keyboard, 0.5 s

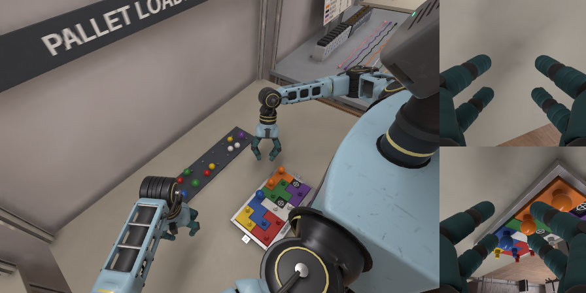R 120 691 532, -5 91 -42, 99 -1 -14, 32, tips 19 -24 131, 19 24 131, -19 23 131, -19 -23 131. L -164 642 239, 0 100 0, 98 0 20, 40, tips 18 28 131, 19 -28 131, -19 -28 131, -19 28 131. Base. Camera 1651, -6 76 65, 100 8 0

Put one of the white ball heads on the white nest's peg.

R> a96 f20 w76 e14
